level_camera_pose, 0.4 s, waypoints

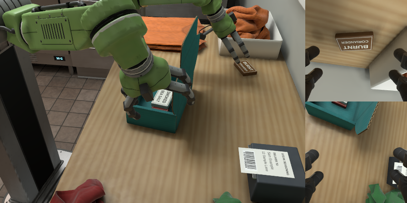R 18 402 505, 29 87 40, 95 -32 1, 105, tips 18 -60 147, 18 61 146, -18 60 147, -18 -60 147. L 298 522 954, 56 83 6, -11 0 99, 105, tips 18 61 146, 18 -60 147, -18 -60 147, -18 60 147. Base. Camera 613, 0 63 78, 100 0 0
R504601376529587540595468501105t500500500i500500500m500500500r500500500 L575630488556583506489500599105t500500500i500500500m500500500r500500500 B500500500

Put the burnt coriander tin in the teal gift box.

L578633486555583514476500597106
